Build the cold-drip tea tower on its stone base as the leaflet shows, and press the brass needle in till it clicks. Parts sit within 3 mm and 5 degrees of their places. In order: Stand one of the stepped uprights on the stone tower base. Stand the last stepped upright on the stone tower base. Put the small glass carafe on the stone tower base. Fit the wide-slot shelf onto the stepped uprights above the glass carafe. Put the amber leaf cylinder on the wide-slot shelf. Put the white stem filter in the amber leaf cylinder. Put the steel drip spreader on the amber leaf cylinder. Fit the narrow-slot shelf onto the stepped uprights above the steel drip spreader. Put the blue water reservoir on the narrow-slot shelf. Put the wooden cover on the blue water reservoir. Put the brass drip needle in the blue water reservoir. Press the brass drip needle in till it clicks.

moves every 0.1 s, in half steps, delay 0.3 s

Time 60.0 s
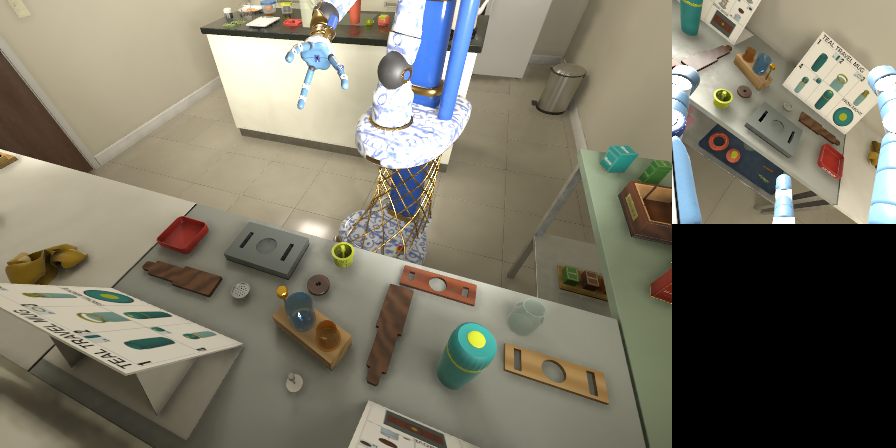C547 R482577443485533407401498515142t500418647i571541647m429541647e558515522

hold
R500494500
R500480500e500482500
R500464500e500464500
R500454500e501458502
R500452500e503460503
R500456500e502458499
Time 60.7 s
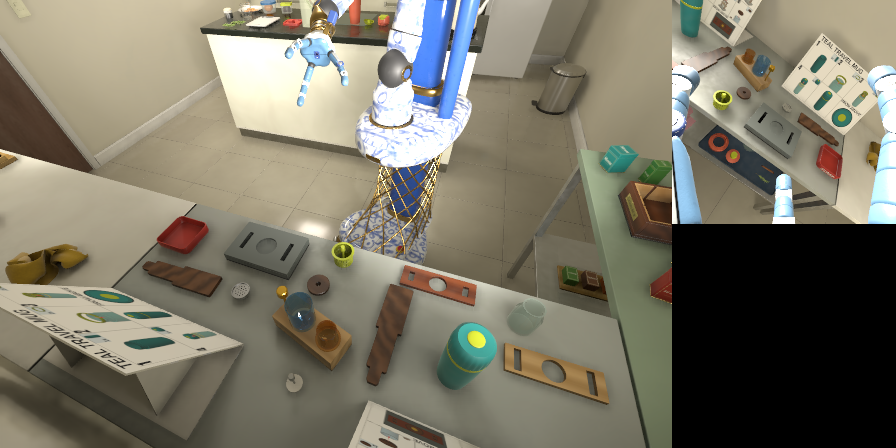C547 R482573443485533407401498515142t500418647i571541647m429541647e559514522

R500470500e494456496
R500486500e494472496
hold
hold
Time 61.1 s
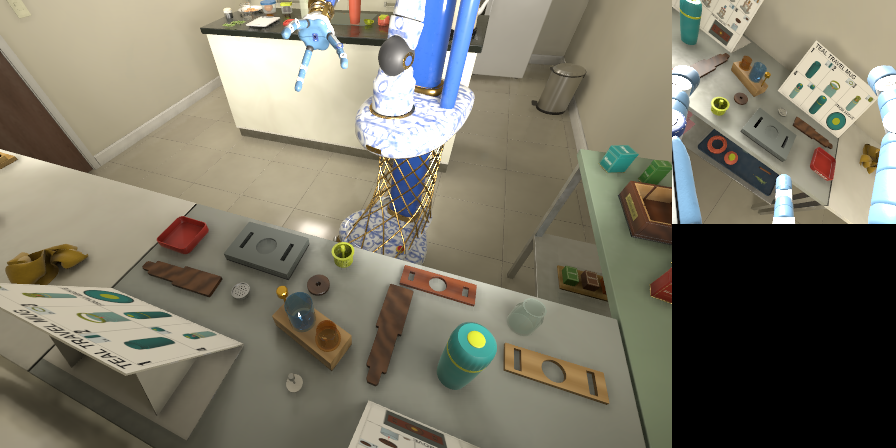C547 R482564443485533407401498515142t500418647i571541647m429541647e559504523

hold
hold
hold
B504501502
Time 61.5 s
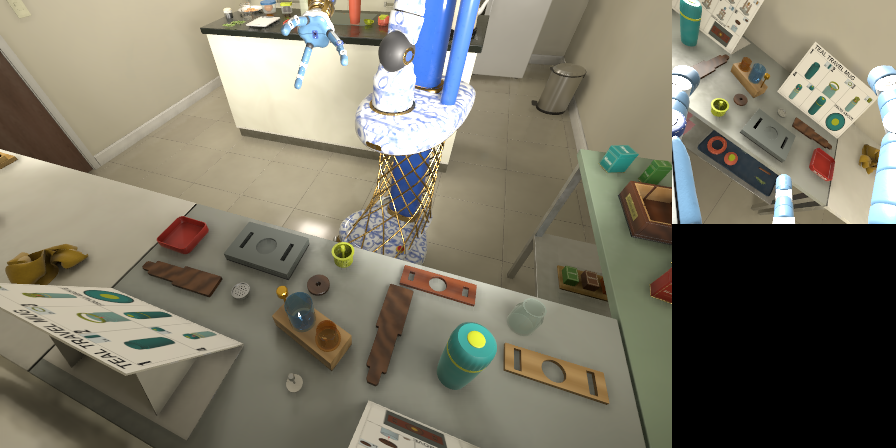C547 R482563443485533407401498515142t500418647i571541647m429541647e558501522

B510504507
B517507511
B524510515
B530513519
B536515523
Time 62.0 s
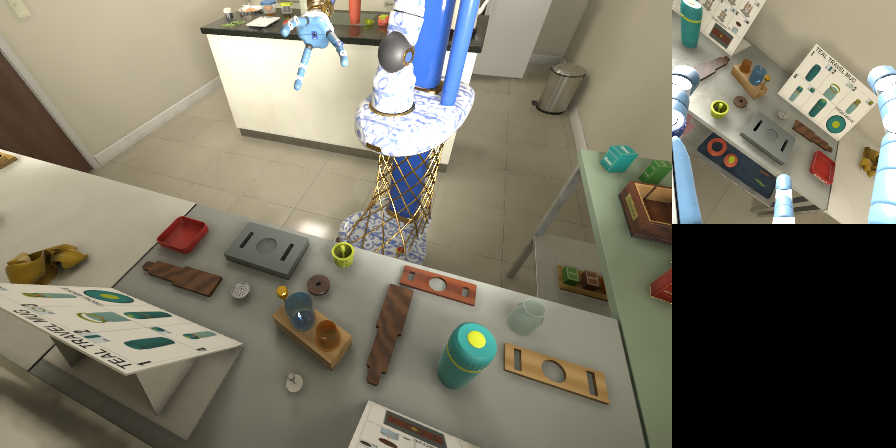C547 R482563441486533407401498515142t500418647i571541647m429541647e558501520

B540517526
B544518528
B547520529
B548520530
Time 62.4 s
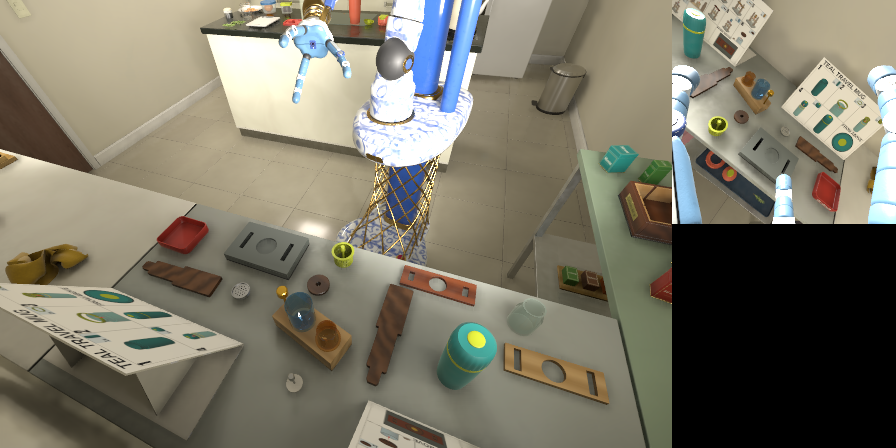C547 R483563420492533406400498508142t500418647i571541647m429541647e554501507

B548520531
B546520530
B543519527
B541517526
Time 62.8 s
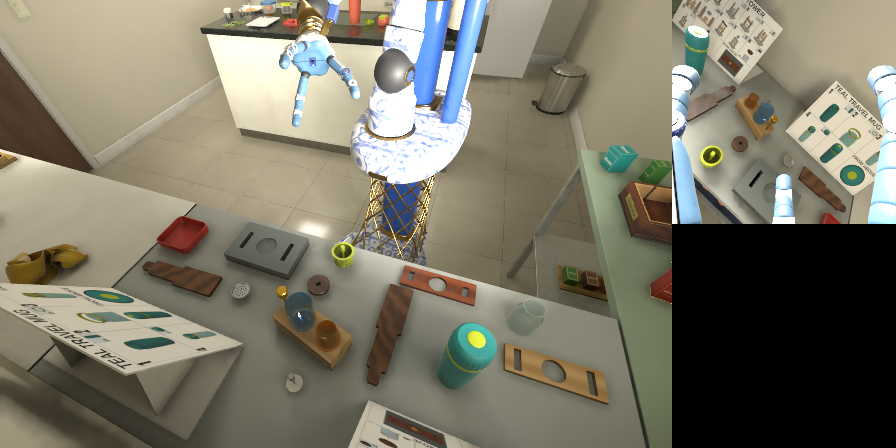C547 R486563393500533406400498499142t500418647i571541647m429541647e549501486

B537515524
B531513520
B525510515
B518507511
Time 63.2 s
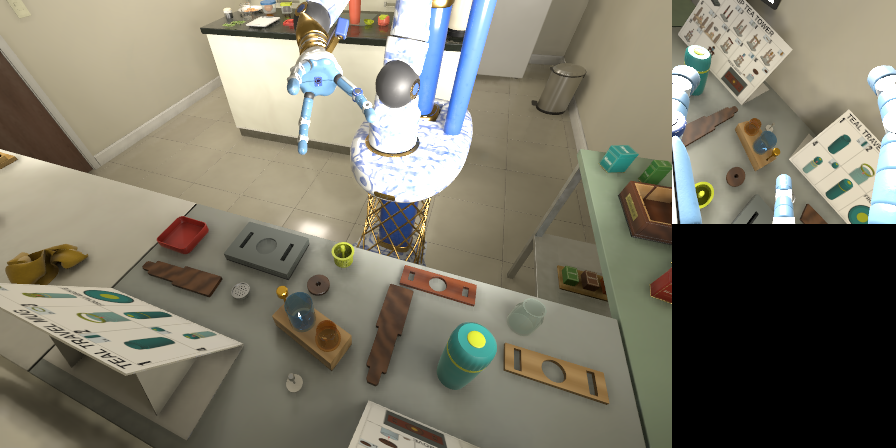C547 R491563369508533406400498491142t500418647i571541647m429541647e546501466

B511504507
hold
hold
hold
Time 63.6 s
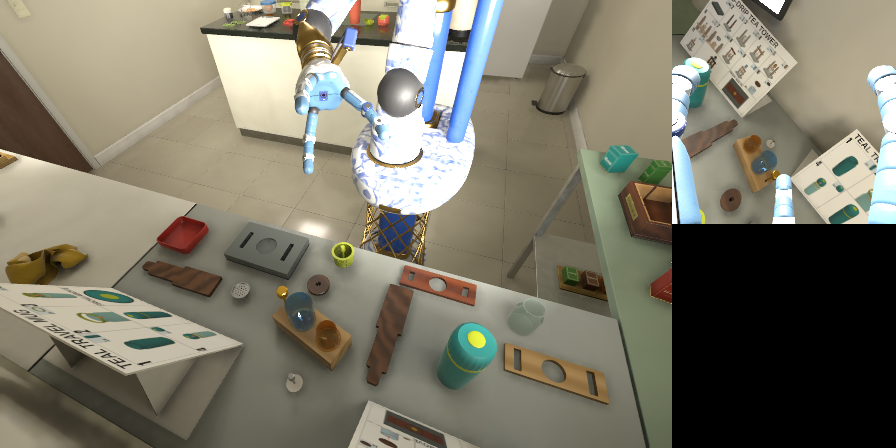C547 R495563356512533406401498487142t500418647i571541647m429541647e545501454

hold
hold
hold
R501506496506502497500t500504500i497498500m503498500
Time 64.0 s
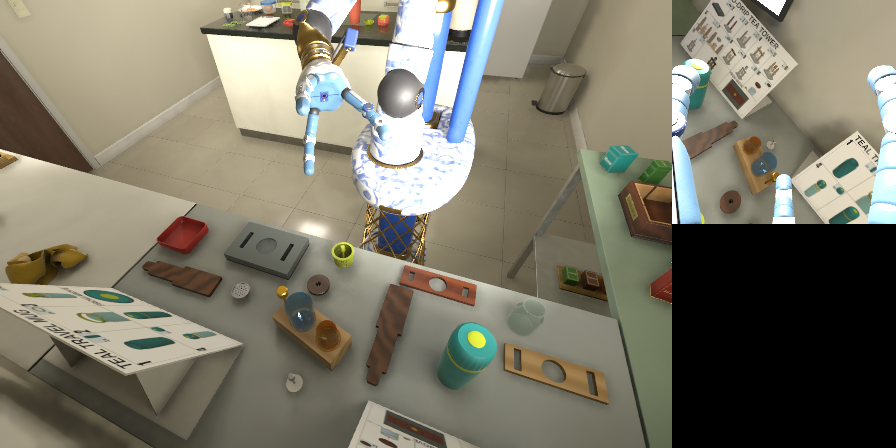C547 R495563356512533406401498486142t500418647i571541647m429541647e545501453

R503512490513506494500t500509500i492495500m508495500
R504516483521510493500t500512500i490494500m510494500
R505520481525514490500t500510500i491495500m509495500
R507526477529516490500t500507500i491495500m509495500
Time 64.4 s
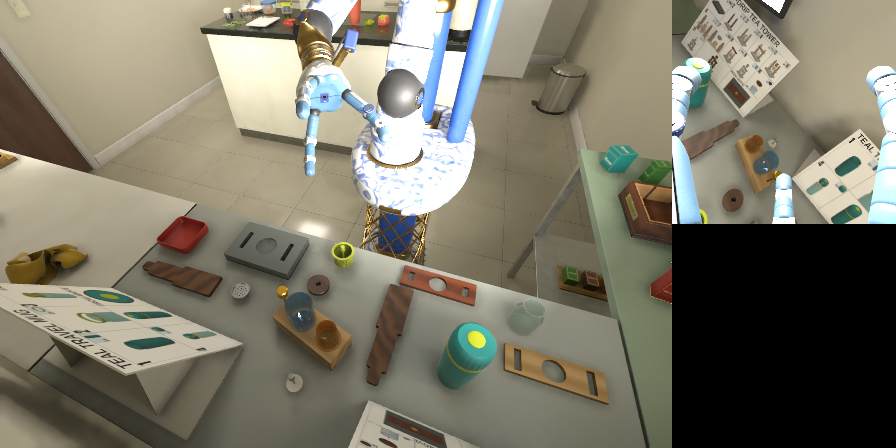C547 R495564355512535407401500487142t500421647i569540647m431540647e545501453

R509530477531518490500t500505500i491495500m509495500
R509534477531520488500t500505500i491495500m509495500
R509536477528520486500t500506500i491495500m509495500
R509542477530518486500t500507500i491495500m509495500
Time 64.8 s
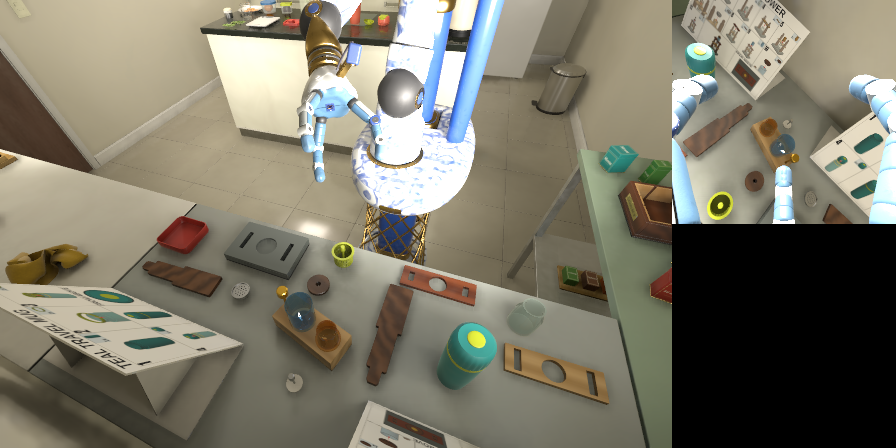C547 R496570351506553415400509499116t500433647i557533647m443533647e546501453

R507546477530518484500t500508500i490495500m510495500
R509550478528518482500t500508500i496498500m504498500
R511554480528518482500t500508500i496498500m504498500
R511556480530518482500t500508500i498498500m503498500
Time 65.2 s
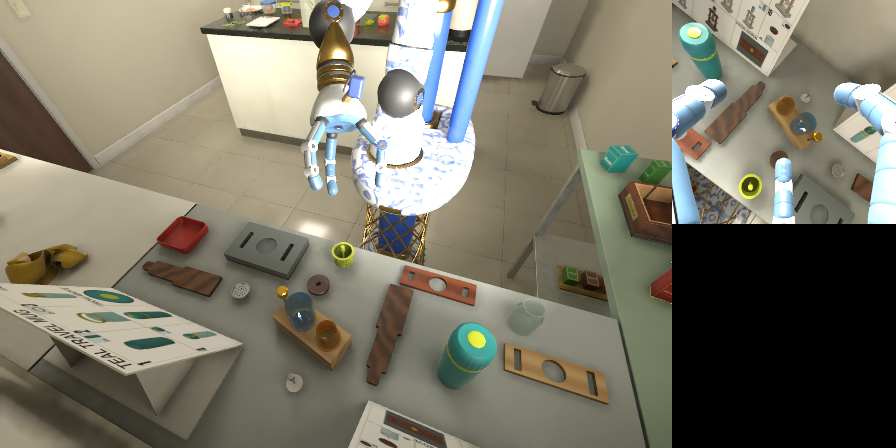C547 R498579346502571429403518516095t500441647i546527647m454527647e545500447

R511558480530516482500t500499499i495497499m505497499
R513558480530514484500t500513498i479488495m521488495
R513558480532514485500t500503500i499500500m500500499
R515558480534514485500m495502501
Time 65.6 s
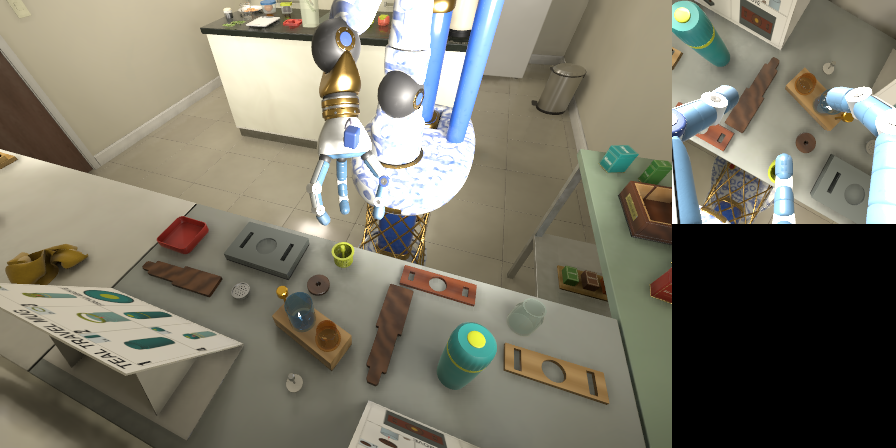C547 R500592343504585447409526533080t500450647i541524647m459524647e538499435

R517558477534514487500i510506502
R519554477535514489500t500499500m495503501
R519552477535512489500
R519550475535512491500
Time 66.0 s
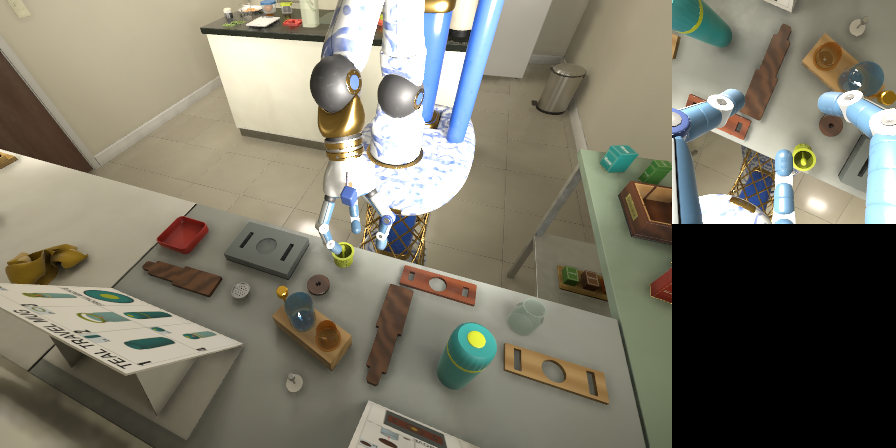C547 R503605339510594469417525549072t500454647i537522647m463521646e527500421

R518548473535512493500
R522546471535510493500
R522544471535510493500
R522542471536510495500
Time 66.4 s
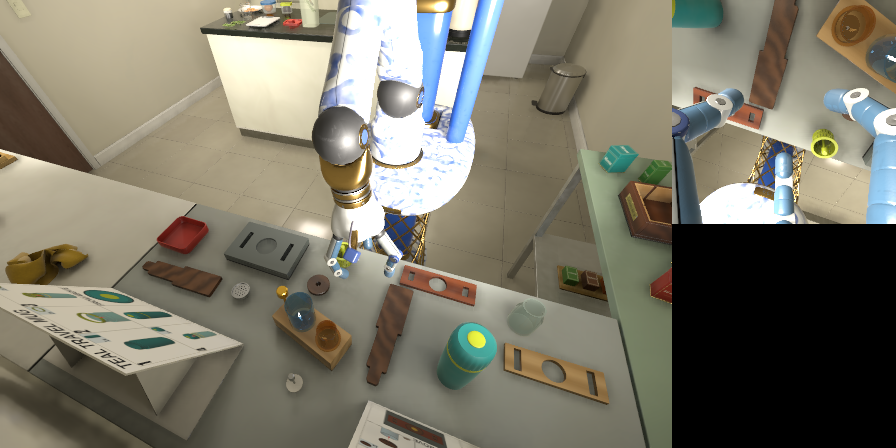C547 R507616334516599494423516562076t500454647i540523647m460523647e518507403

R522542469538508497500
R524542468538508497500
R522542471536508497500
R522542473536508497500
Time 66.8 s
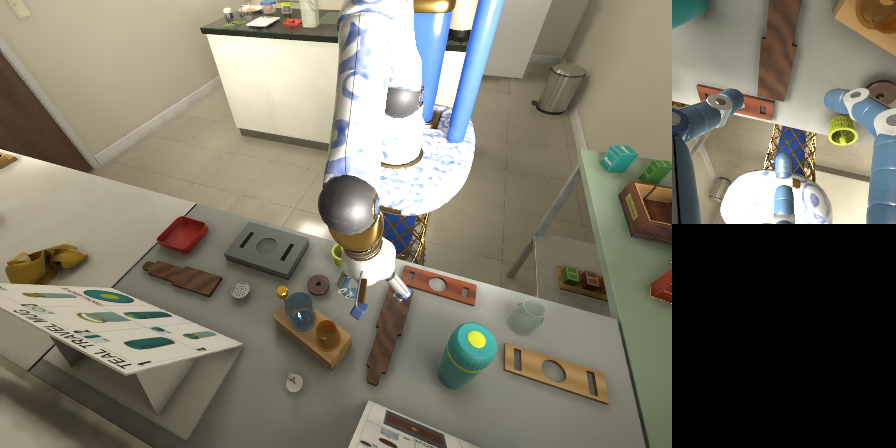C547 R511625329521596520429501570076t500454647i540523647m460523647e515519384

R523544475536508497500
R520546481534508497500
R517546492528506498500
R512542500520504499500
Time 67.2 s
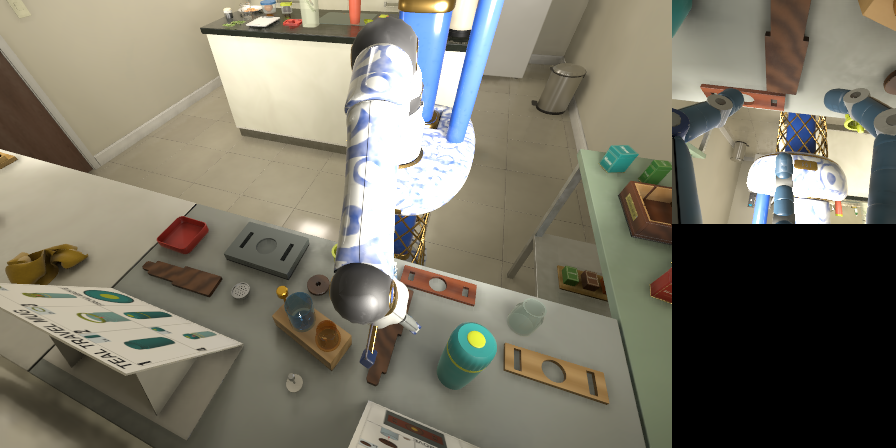C547 R516634323525586545433482572076t500454647i540523647m460523647e515539366

R509534507512502500500
R505520505506500499500
hold
hold
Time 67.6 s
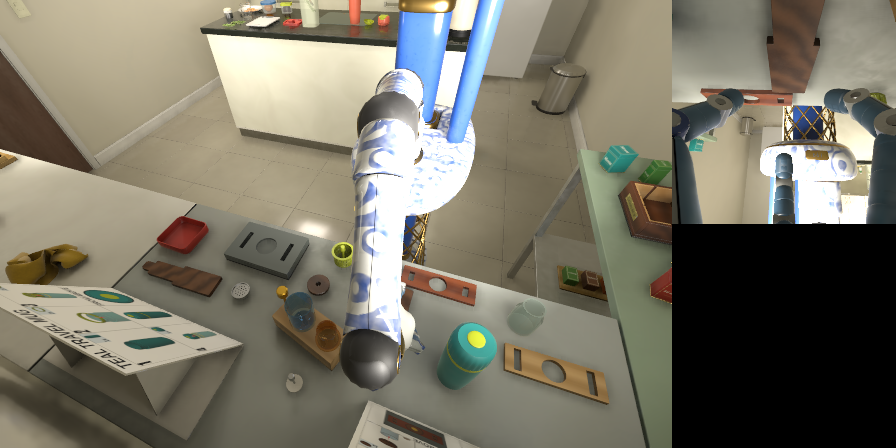C547 R519643321528575559435469570076t500454647i540523647m460523647e516559356

hold
R499514508
R500530516500502500500
R501540522
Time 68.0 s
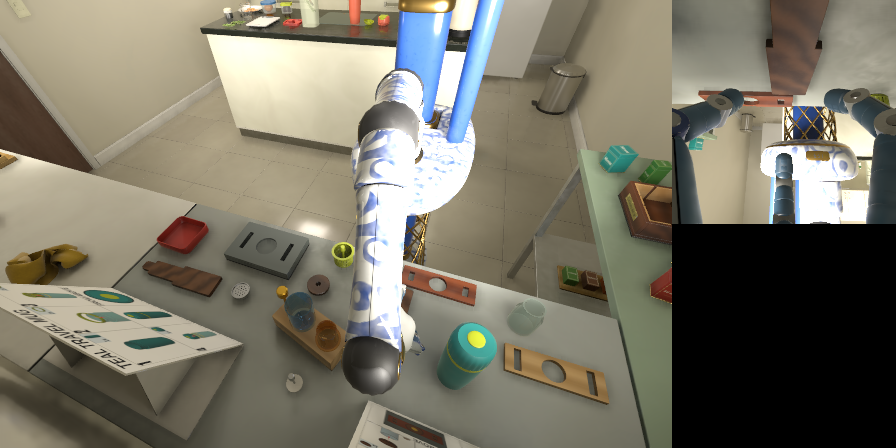C547 R520644322528574561435468569076t500454647i540523647m460523647e517563355

R501544524500502500500
R501544524e486508500
R501544522e486508502
R502536516e498508498
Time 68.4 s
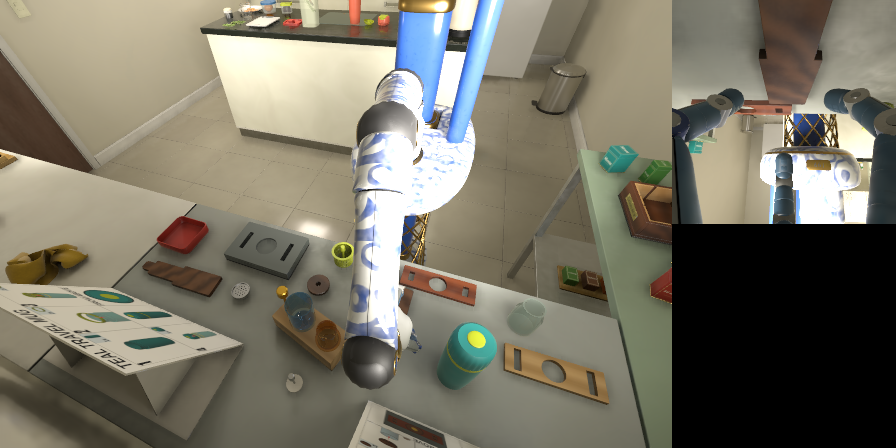C547 R520651325529574561436468570076t500454647i540523647m460523647e516563355

R504528512e504506497
R503516508e502504498
Re498500500
hold
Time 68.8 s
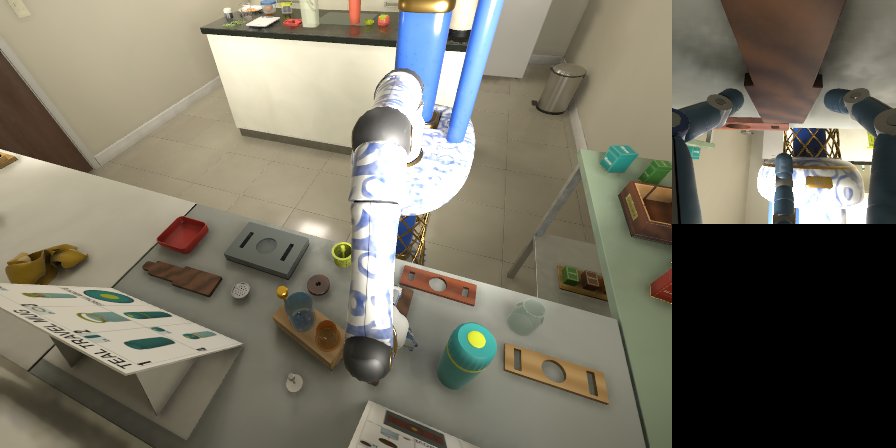C547 R521660330529574561436468570076t500454647i540523647m460523647e514565355

hold
R500500500i501499500
hold
R500502500
R500504500
Ri502499500
R500498500
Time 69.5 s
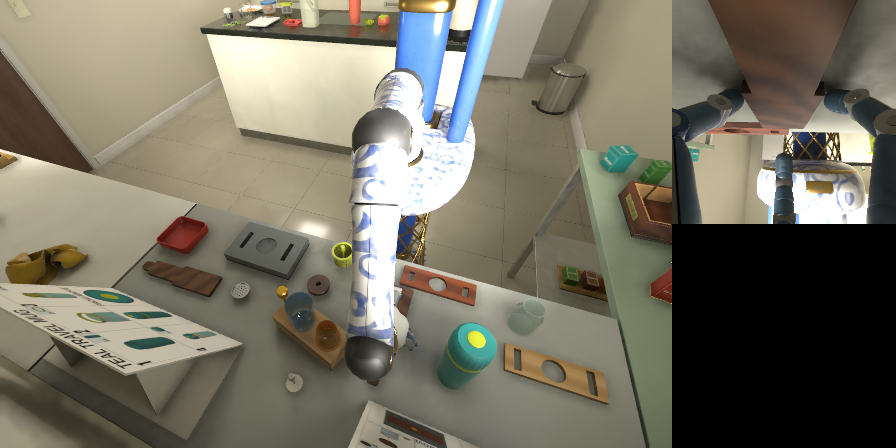C547 R521661330529574560436468570076t500454647i539524647m460523647e514565355

Ri503499500
R500500500i503499500
hold
hold
hold
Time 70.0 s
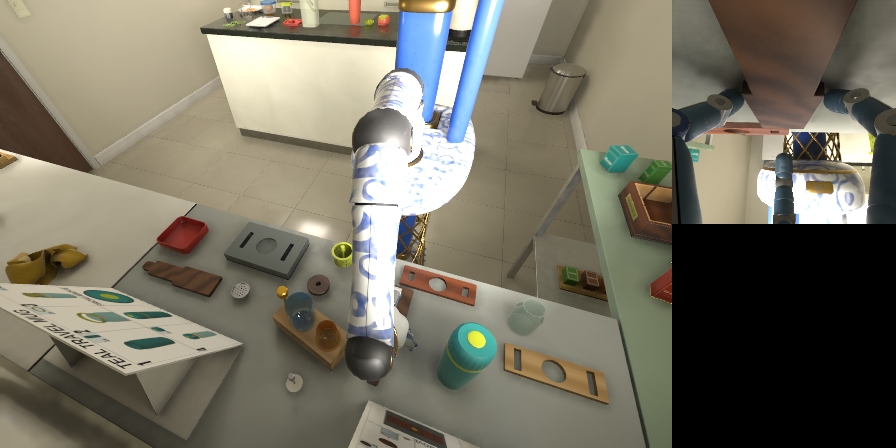C547 R521661330529574560436468570076t500454647i539523646m460523647e515565355

hold
R500502500
hold
Ri504499501
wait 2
Rt500506500i496497500m505497500
Rt500511500i491494500m510494500
Rt500503500i496497500m504498500
Rt500504499i493495499m507496499
R500500500t500507498i489491497m508495497
hold
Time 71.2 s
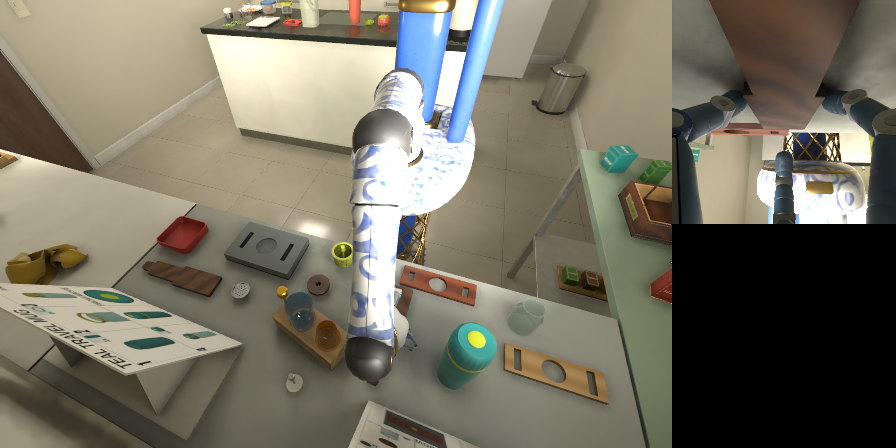C547 R521662330529574560436468570068t500458647i537522647m464521647e515565355

R500500500t500511498i488490497m508495498
Rt500512498
R500500500i490489497
Rt500510498i491488497
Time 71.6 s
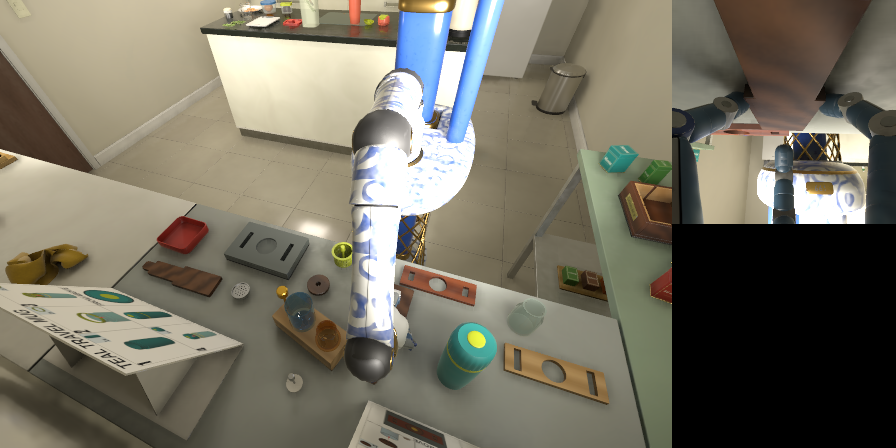C547 R521662330529574560436468570059t500459646i534522646m473516645e515566355

R500500500
Ri491486497
hold
hold
hold
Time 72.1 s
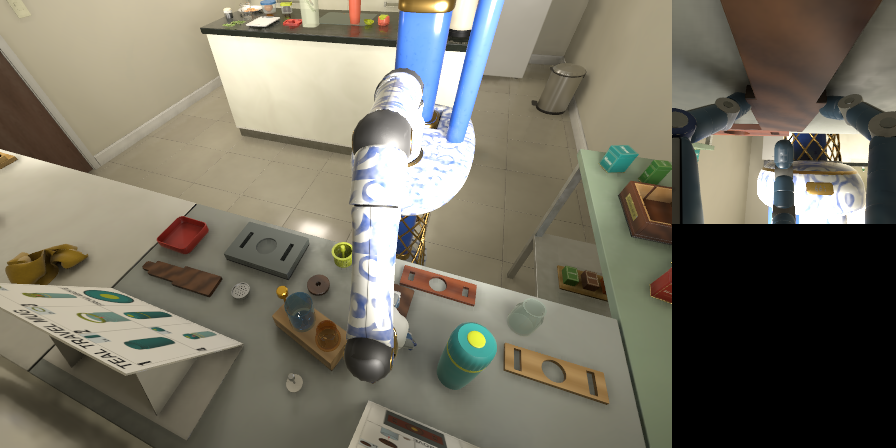C547 R521662330529574560436468570054t500460646i533523646m477513644e514566355

hold
R500482500
R500460502i491485497
R501442508490498501500
R500430516480494503500
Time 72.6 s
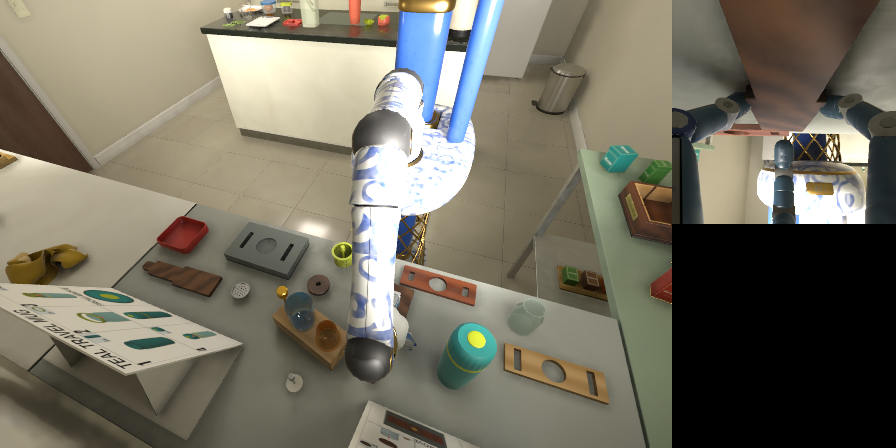C547 R521662330529574560436468570055t500460646i533523647m477513644e514566355

R502416530472488504500
R504410540468484505500
R503410546468484505500
R501412550468482505500
